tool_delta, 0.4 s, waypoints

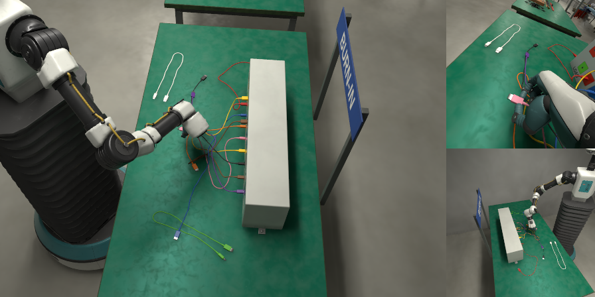R -106 1300 992, -30 95 6, 21 1 98, 4, tips 19 32 107, 18 57 109, 7 45 63, -10 43 56, -22 42 51. Base. Camera 1344, 3 82 57, 100 -3 0

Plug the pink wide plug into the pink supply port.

R486534489486500543496t499506495i503487492m500500500r500500500l500500501 B500500500
